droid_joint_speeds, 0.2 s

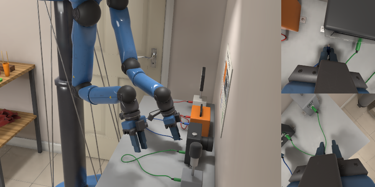R joints 32 -15 126 0 -87 1, 366 -396 124, 33 -21 -92, -54 -84 -1, 26. L joints -49 24 67 -17 -77 51, 490 -157 57, 37 1 -93, 1 -100 -1, 11. Torso joints 800. Base. Camera 568 -1406 812, -19 90 -40, 97 22 4

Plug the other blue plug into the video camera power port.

[-0.01, -0.01, 0.01, -0.01, 0.00, 0.01, 0.72, 0.07, 0.17, -0.29, 0.01, 0.14, -0.03, 1.00, 0.000, 0.000, 0.000, 0.00]
